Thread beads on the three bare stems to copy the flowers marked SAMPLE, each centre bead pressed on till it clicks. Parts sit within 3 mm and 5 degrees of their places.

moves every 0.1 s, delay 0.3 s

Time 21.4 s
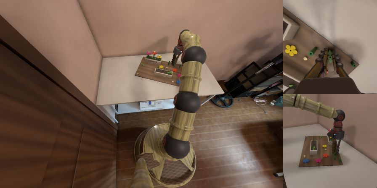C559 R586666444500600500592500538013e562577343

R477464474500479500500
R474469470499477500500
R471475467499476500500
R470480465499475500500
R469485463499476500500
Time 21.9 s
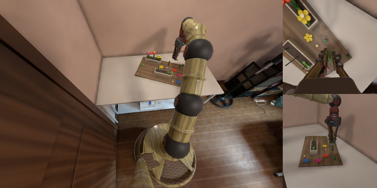C559 R578647436501600501578499563013e556560331

R468489463499478501500
R470497465499481501500
R474503470499485500500
R483510479499490500500
R491513489499495500500
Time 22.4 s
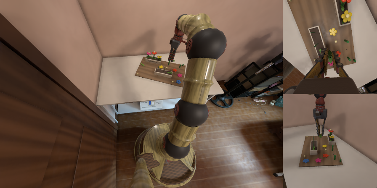C559 R561640418500600501544499590013e548545314

R497509496499498501500
hold
hold
hold
hold
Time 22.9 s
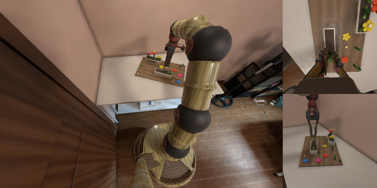C559 R555645410500600500532500595013e546543311

R500499499
hold
R501499499
R501499499
hold
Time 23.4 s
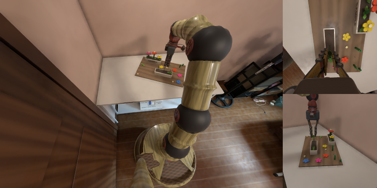C559 R555645410500600500532500595013e546543311

hold
R499491499
R496485500
R490489502
R484499504500499500500
R487507503
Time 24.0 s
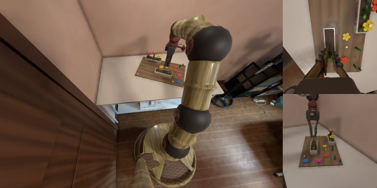C559 R555643410500600500532500595013e546543310

R494509501
R499505499
R500500498501500500500
hold
R500498499
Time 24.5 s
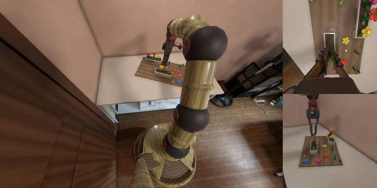C559 R550645412500600499531500595013e544544312

hold
hold
hold
hold
R500498499
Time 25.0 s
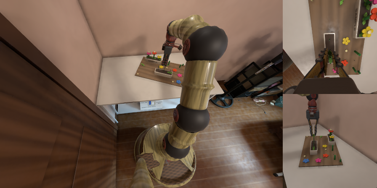C559 R550645412500600500531500595013e544544312

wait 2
R500499499500502500500
R500501499500504500500
R500503499500505500500
R500503499
R500503499
R500502499
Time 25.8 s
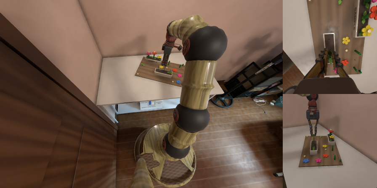C559 R550646412500600500535500594013e544544312

R499503499
hold
hold
hold
R500506500
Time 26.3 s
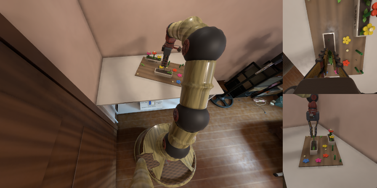C559 R550648412501600500536500593013e544544313

R500515499
R500521499
R500522499
R500522499
R500521499
